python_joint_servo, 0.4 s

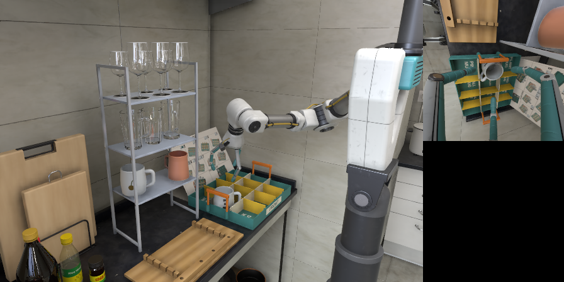R joints 48 34 -71 114 35 -101 94, 562 -145 233, 30 -18 -94, 84 -41 35, 96, tips 0 -55 200, 47 27 199, -47 27 200. Torso joints 548. Base. Camera -143 823 746, 60 -74 -31, -77 -63 1
arm.servo_j([0.830, 0.595, -1.235, 1.982, 0.612, -1.761, 1.645])
arm.gripper.move(0.096)
arm.move_thumb(0.000, -0.055, 0.200)
arm.move_index(0.047, 0.027, 0.199)
arm.move_middle(-0.047, 0.027, 0.200)
torso.move(0.548)
base.move(0.000, 0.000, 0.000)

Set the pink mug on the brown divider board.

arm.servo_j([0.925, 0.366, -1.436, 2.011, 0.419, -2.032, 1.957])
arm.gripper.move(0.097)
arm.move_index(0.048, 0.027, 0.199)
arm.move_middle(-0.048, 0.027, 0.199)
